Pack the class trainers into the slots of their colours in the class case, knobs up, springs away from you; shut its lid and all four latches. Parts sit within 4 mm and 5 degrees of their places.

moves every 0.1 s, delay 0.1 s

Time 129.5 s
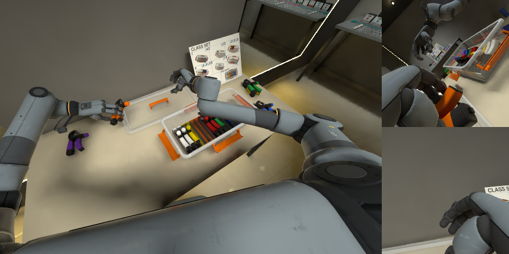C556 R478600370430568522505473596044t517517623i526577625m506577625r487540567e591588298 L415625348544585530414549485053t517487624i527414625m506419625r487458557e389590248

R466497493500504509500 L553486521506508489500t501468492i499514499r500499499e517507524
R472506498500503505500 L551487521505507489500e520508525
R479509502500501503500 L542489517504506491500e519507521
R487508503 L529492511503504494500e513504514
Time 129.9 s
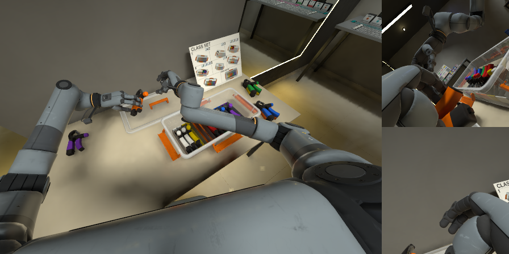C556 R465601369425561525511475596044t517517623i526577625m506577625r487540567e579597299 L437619357559575530422563499053t516487623i527414625m506419625r486457556e398593258

R493505501 L516495505502502497500e507502507
Le502501502
hold
hold
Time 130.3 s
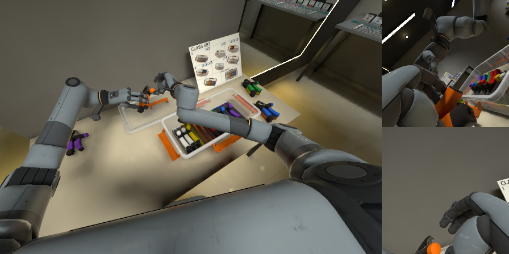C556 R463602370424561525511475596044t517517623i526577625m506577625r487540567e577598299 L441617359562573530424565501053t516487623i527414625m506419625r486457556e399593260

L500500500
hold
hold
R501500500
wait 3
R496505502500502500500t500505500i500495500m500495500 Lt503469493i500514499
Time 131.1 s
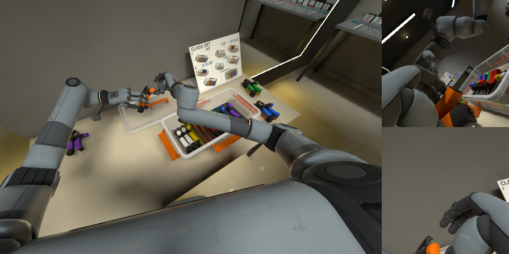C556 R463602370424561525511475596044t517517623i526577625m506577625r487540567e578597299 L441618359562573530424565501053t516487623i527414625m506419625r486457556e399593260

R492511505500504499500
R486516507499503499500i500495500m500495500e482504502
R482518508499503499500t500504500i500495500m500495500e479503503
R482516507i500495500m500495500
